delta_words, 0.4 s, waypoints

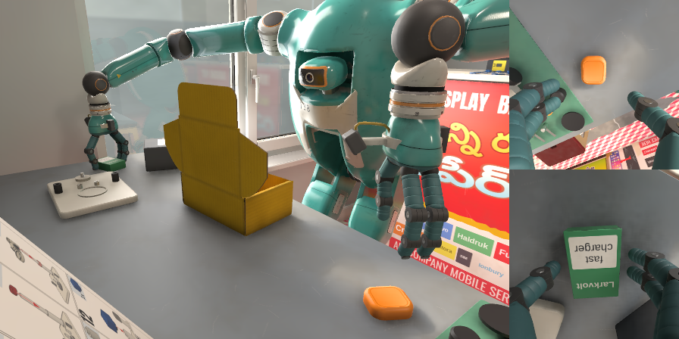R -455 320 1028, 1 100 3, 51 -3 86, 78, tips 0 -48 146, 12 47 147, -12 47 147. L 188 217 404, 0 100 0, -4 0 100, 78, tips 0 48 145, 12 -47 147, -12 -47 147. Base. Camera 344, 0 32 95, 100 0 0

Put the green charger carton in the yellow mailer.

R left 1 down 1 tipaway 0 close 9t500505500i500495500m500495500 L right 0 open 1t500500500i500500500m500500500 B500500500
